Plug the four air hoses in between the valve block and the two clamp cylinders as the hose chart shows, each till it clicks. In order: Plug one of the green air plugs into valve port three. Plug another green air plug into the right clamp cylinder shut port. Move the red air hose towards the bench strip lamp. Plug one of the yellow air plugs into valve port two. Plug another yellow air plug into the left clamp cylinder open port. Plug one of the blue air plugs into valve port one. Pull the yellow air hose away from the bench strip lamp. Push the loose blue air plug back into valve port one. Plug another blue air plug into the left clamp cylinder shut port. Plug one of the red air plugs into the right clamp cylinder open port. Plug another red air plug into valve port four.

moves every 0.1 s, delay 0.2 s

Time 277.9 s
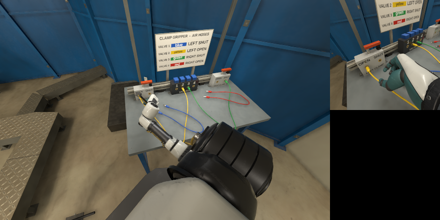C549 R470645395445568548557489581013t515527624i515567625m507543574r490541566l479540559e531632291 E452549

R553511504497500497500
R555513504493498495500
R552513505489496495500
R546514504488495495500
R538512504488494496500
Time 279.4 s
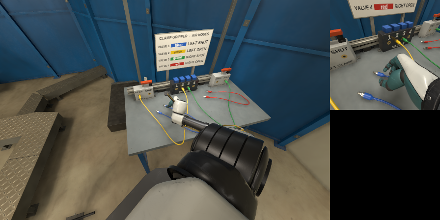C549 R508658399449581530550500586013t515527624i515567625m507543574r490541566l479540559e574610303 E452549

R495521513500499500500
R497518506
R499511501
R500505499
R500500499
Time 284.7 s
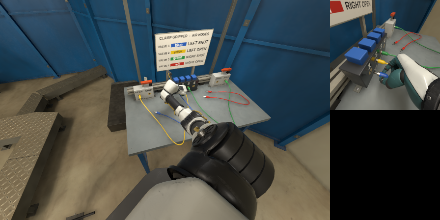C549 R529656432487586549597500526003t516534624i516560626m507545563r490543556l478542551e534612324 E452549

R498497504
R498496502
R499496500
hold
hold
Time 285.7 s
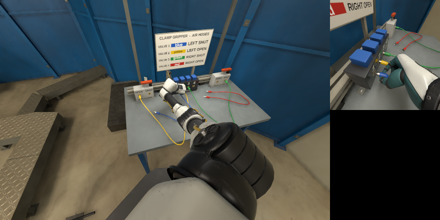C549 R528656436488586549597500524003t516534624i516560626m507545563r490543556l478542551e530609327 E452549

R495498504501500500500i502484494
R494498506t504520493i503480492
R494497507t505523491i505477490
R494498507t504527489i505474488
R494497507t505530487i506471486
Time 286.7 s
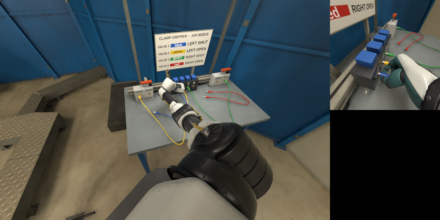C549 R526656440488585551597500523001t514536624i516560625m507545563r490543556l478542551e523606331 E452549

R497497501
R500498498
R503498495
R504498494
hold
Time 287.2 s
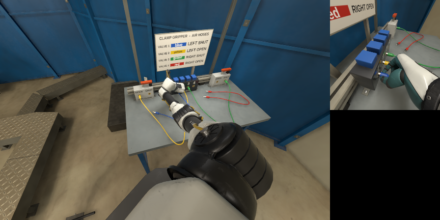C549 R527655439488585552597500524001t515536624i516560625m507545563r490543556l478542551e524606330 E452549

R503497495t503531485i506469485
Rt504534482i507467482
hold
Ri507467482
Rt501518493i503482493
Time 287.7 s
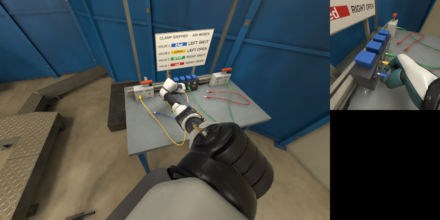C549 R528655438487584552597500524001t516536624i516559625m507545563r490543556l478542551e528608327 E452549

Rt500499500i501500500
Rt500498500i500502500
Rt500497500i500504500
Rt499493500i499508500m500500502r500499502l500499501
Rt499493500i499506500m500497504r500497503l501497503
Rm500499507r500498506l501498505
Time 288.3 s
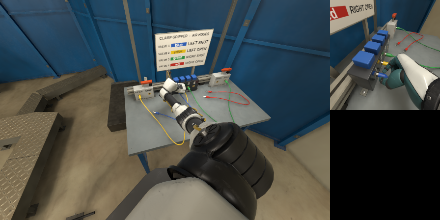C549 R528655438487585552597500524007t516532624i516562625m507545563r490543556l478542551e528608328 E452549

Rt500499500m500500504r500499504l500499504
Rm500500503l500500502
Rt500501500m499500502r500501504l500500503
R501492496
R502483493501500500500m500500502l500500503
R504476488504498500500m500500502r500500502
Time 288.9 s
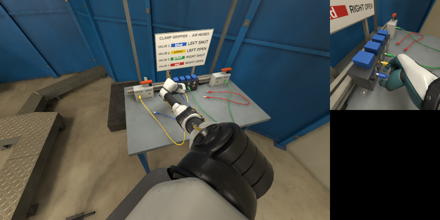C549 R528655438487585552597500524014t515526624i515567625m507543569r490540561l478539556e528608328 E452549

R505475480508496500500m500500502r500499501
R504478471512493499500m500500502
R498482461516489499500l501500501
R491487458517487499500m500501502
R484494462515488500500
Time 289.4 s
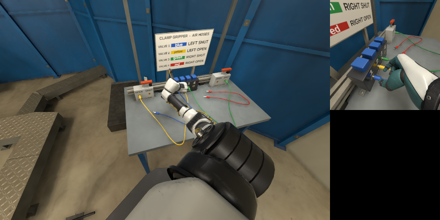C549 R530646431485580558596497528013t515527624i515567625m506543572r490541566l478539559e544613321 E452549

R479500468512489500500
R472506468510487499500
R466509463508483498500
R460511457503478497500
R458512454498475497500
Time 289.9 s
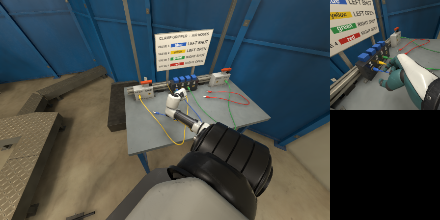C549 R521644414473565571588487545014t515527624i515567625m506543574r490540566l479539560e561617306 E452549

R458512455492472496500
R460514459488471495500
R464514465486473495500
R469514471485476495500
R475512477486480495500
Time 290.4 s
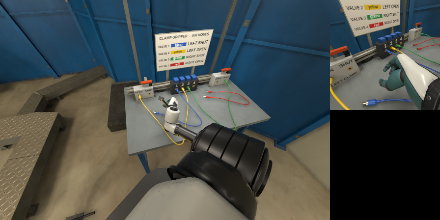C549 R501650393451570551562486577014t515527624i515567625m506543574r490540566l479539560e566621292 E452549

R482508484490485496500
R490503491494492498500
hold
hold
R500499500
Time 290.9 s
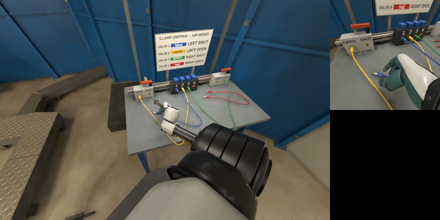C549 R490656382445581522536499593014t515527624i515567625m506543574r490540566l479539560e566622291 E452549

hold
hold
R499500500
hold
R499500500
R499499500
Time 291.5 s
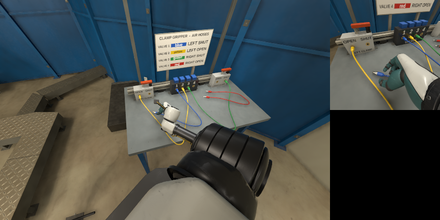C549 R491656382445581521536500593014t515527624i515567625m506543574r490540566l479539560e566621292 E452549

hold
hold
R495508508500499500500
R492517515500498500500
R490523518500498500500
R492522515500498500500
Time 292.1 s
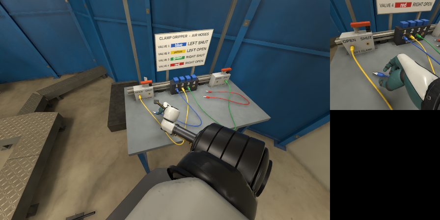C549 R490659384445581521535500594014t515527624i515567625m506543574r490540566l479539560e565622292 E452549

R495519509
R498515503
R499508499
hold
hold
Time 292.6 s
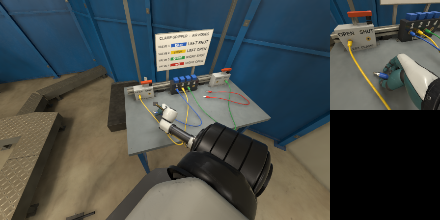C549 R487668389444581519533501594014t515527624i515567625m506543574r490540566l479539560e556626292 E452549

Rt499505500i500495500
hold
Ri500495500
Rt499505500i500495500
R499500500i500495500
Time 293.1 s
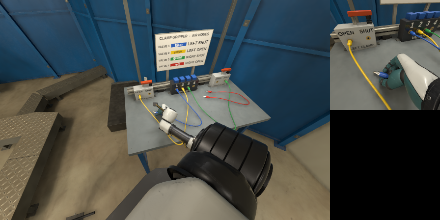C549 R487669389444581519533500594008t516530625i515563625m506543574r490540566l479539560e556626292 E452549

Rt500505500i501495500
Rt500504499i501496499
Rt500511496i502489496m500500498r500500498l500500498
Rt501518493i503483493m500500497r500500497
Rt501519493i503482493m500500497l501500497
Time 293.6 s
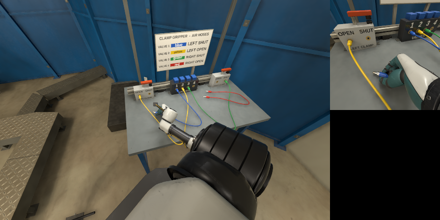C549 R487669389444581519533500594004t516533625i516560626m506544574r490540566l479539560e556626292 E452549

R499498500t501520493m500500497r500500497l501500497
R499494500t500519493m500500497r500500497
R499488500t500516495i502485495m500500497r500500497l500500498
R499480499t500510497i501490497m500500497r500500497l500500498
R500476499t501508498i501492498m500500497l500500498
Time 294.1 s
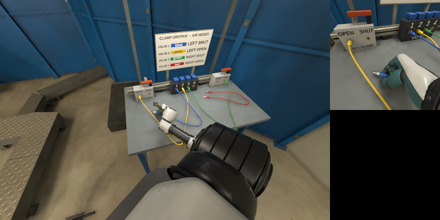C549 R487668389444581519533500594002t515534624i516559625m506544569r490540561l479539556e556626292 E452549

R499481499i501492497m500500497r500501497l500501498
Ri501491497m500500497l500501498
Rm500500497
hold
Rm500501498r499501499l500501499
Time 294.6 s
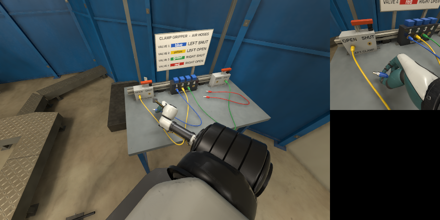C549 R487661389444581519533500594004t515533624i516559626m507544565r491541557l479540552e559624294 E452549

R498497502501503501500
R496495506502508503500
R493494510503515505500r500502499
R490492513503520506500
R489492514503522507500t502510497
R489492514502522508500
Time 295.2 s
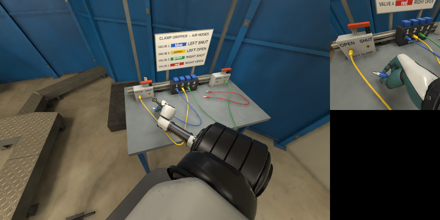C549 R486660391444578526542500591004t515533624i516559625m507545563r490542556l478541551e554626294 E452549

R491494512501520507500
R493494509500516506500
R494494509499514505500
R492494511497517506500
R490493514495519506500
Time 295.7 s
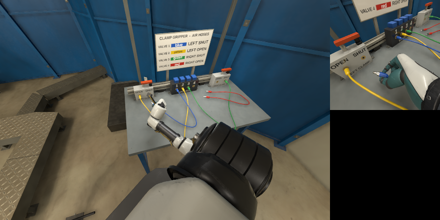C549 R482657398447571547570504572004t516533624i516559626m507545563r490543556l478541551e539630294 E452549

R488493515492520505500
R490494515491516504500
R491495513491512503500
R493497514490510501500
R492497519487510500500
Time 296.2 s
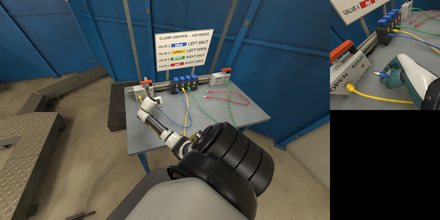C549 R478655405456572554586517548004t516533624i516559626m507545563r490543556l478541551e522628301 E452549

R490499523484510499500
R490500526484508498500t502512496i502489496
R493501519487504497500t502514496i502487496
R497499510t502515495i502485494
Rt503517495i503483494
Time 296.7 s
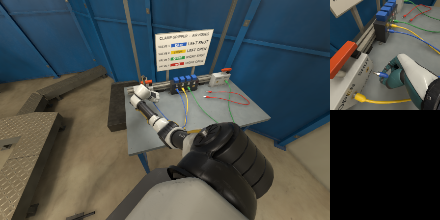C549 R474656415464582544592526528004t516534624i516559626m507545563r490543556l478541551e506616316 E452549

Rt502511497i502488496
Rt502508498i501492498
hold
Ri501491497
R499497498
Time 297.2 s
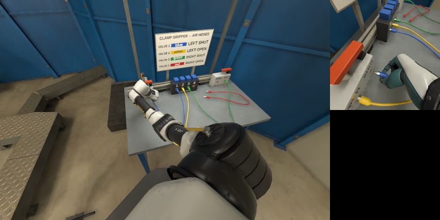C549 R474656418466586539593526526003t516534624i516560626m507545563r490543556l478541551e502611320 E452549

R500497497
hold
hold
hold
R499499503499502500500
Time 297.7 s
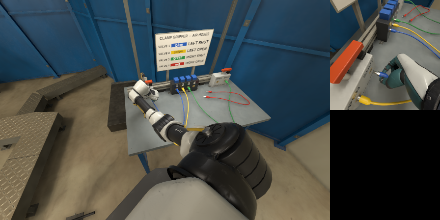C549 R474656417466586539593526526004t516534624i516560626m507545563r490543556l478541551e502611319 E452549

R499499507498504500500
R498498507498503500500
R499498504
R499497502
R500496501
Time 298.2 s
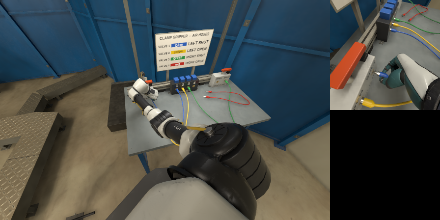C549 R473656420467586538594526522004t516534624i516560626m507545563r490543556l478541551e499608322 E452549

R500496500
hold
hold
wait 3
R501497498
hold
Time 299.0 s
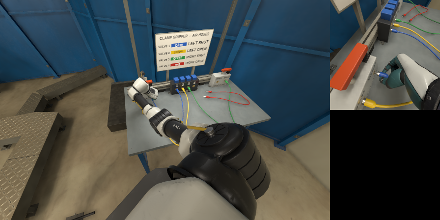C549 R473656421467586538594526522004t516534624i516560626m507545563r490543556l478541551e499606323 E452549

hold
hold
R499498498505502501500t502513496i502487496m500500501r500500501
R499498498509503502500t502516495i503483494
R499499498508502502500t503517494
R500497500504501501500i503482493r500500499
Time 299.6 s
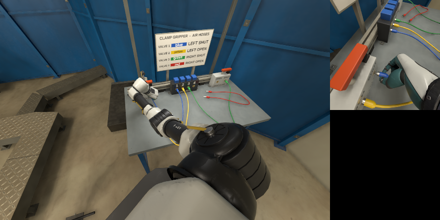C549 R473656421467586540594526522004t516534624i516560626m507545563r490543556l478541551e499607322 E452549

R499497501m500500499
R497497503t503520493i504479492
R496497505t504523491i505475489
R495496506t504527489i505472487
R494496506t505529487i506469484
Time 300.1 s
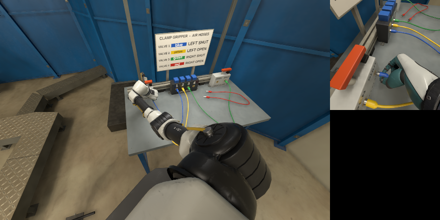C549 R473656421467582546594526522003t515535624i516560626m507545563r490543556l478541551e499609321 E452549

R494496506t505532485i507466482
R493495507t506533483i507464480
R493495508i508464480
R493495508t507532484i508464481
R493495507
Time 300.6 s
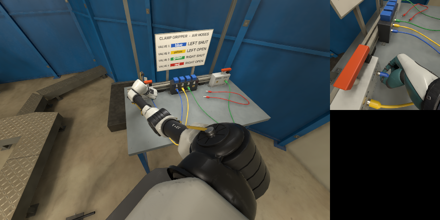C549 R471656424468583546594526521001t514536624i515560626m507545562r490543556l478541551e496605324 E452549

hold
R494495504t505532483
R497496501
R500496498
R503497495
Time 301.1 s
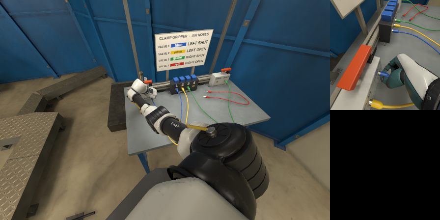C549 R471656425468583546594525520001t514537623i515561626m507545562r490543556l478541551e495603325 E452549

R504497494501499500500
R504497494
hold
hold
R502497495
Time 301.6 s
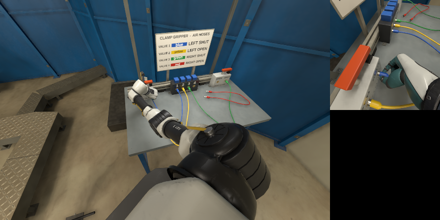C549 R472656423467582547594526522001t516536624i515560626m507545562r490543556l478541551e499607321 E452549

hold
Rt501518493i504481493
Rt500501500i500500501
Rt500498500i499502500
Rt499496499i498504499
Rt499492499i499507498m500500502r500499502l500499501
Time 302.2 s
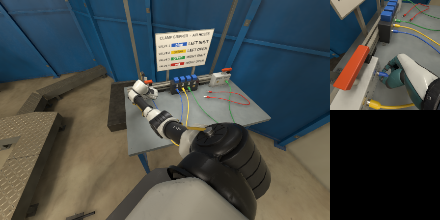C549 R472656422467582547594526522004t517535624i517562627m507545562r490543556l478541551e499608321 E452549

R501499499t498492500m500499507r500497503l501497503
Rt499495501i500503500m500499505r500498506l500498505
Rm500499508r500499504
Rm500498504l500500502
Rt500501500i500499500m500499504r500500502l501500502
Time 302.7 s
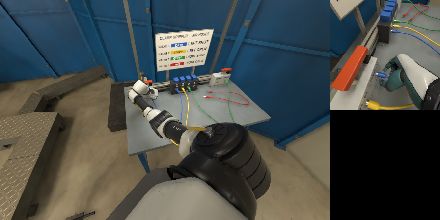C549 R473656423467582546594526522015t515526624i515568625m507544568r490540560l478539555e499608321 E452549

R502493497m499500502
R504485495r500500502
R505480490m500501502r500500502l500500502
R506480482r500500502
R506482471m500501501r500500502
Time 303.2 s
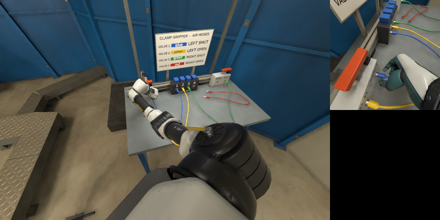C549 R474653422467582547594526522013t515527624i515568626m506543573r490541563l479539557e500609321 E452549

R507482461l500500501
R508482458
R507484461
R505489472
R502494485
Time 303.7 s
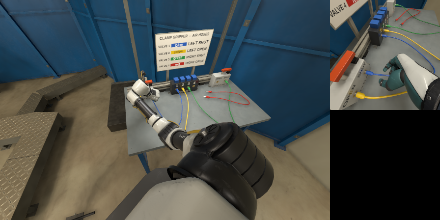C549 R477644407467582547594526522014t515527624i515568626m506544574r490541566l478539559e508619313 E452549

hold
hold
hold
hold
hold
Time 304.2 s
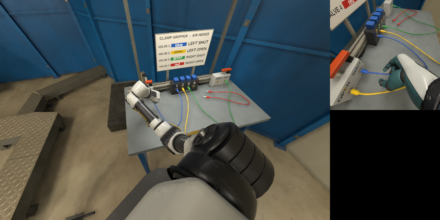C549 R478643402467582546594526522014t515527624i515568626m506544574r490541566l478539560e511622309 E452549

B500499499
B499494497
B498487493
B497480488
B495474483
B494468480
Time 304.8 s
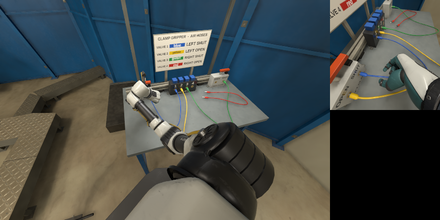C549 R478642402467582547594525522014t515527624i515568626m506544574r490541566l478539560e513622310 E452549

B493463477
B493458474
B492455472
B491452471
B491451469
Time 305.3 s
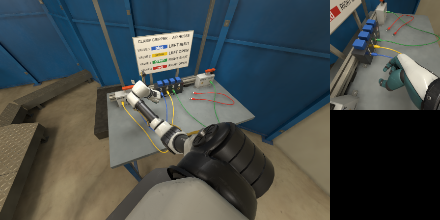C549 R478643402467582546594526522014t515527624i515568626m506544574r490541566l478539560e509622308 E452549

B491450468
B491451469
B491451470
B491454472
B492457474
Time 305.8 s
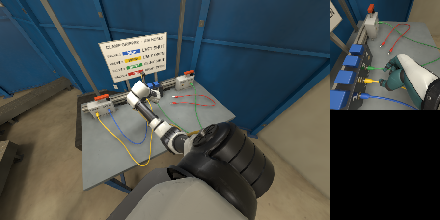C549 R478643401467582546594526522014t515527624i515568626m506544574r490541566l478539560e508622307 E452549

B493462477
B494466479
B495473483
R499498498 B496479486
B498486491
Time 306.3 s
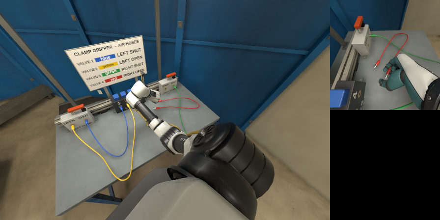C549 R477643401467582546594526522014t515527624i515568626m506544574r490541566l478539560e508622308 E452549

B499492495
hold
hold
hold
hold
